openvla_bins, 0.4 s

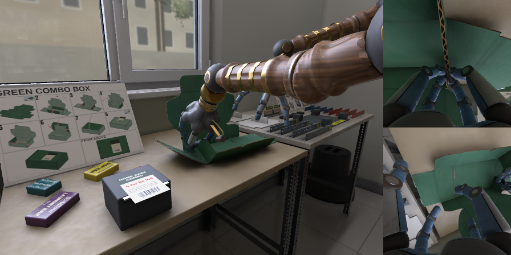R 285 -55 895, -33 94 13, -91 -35 23, 195, tips 0 -122 173, 41 0 185, 0 102 179, -40 0 179. L -3 55 776, -29 68 67, -27 61 -74, 4, tips 0 10 178, 12 -2 178, 0 -14 178, -11 0 179. Base. Camera 1067, -1 -97 -26

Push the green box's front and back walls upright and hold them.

144 133 148 67 180 173 255 128 121 124 117 128 125 128 128 128 128 128 128 128 128 128 128 128 128 0 128 128 128 128 128 128 128 128 128 128 128 128 128 128 128
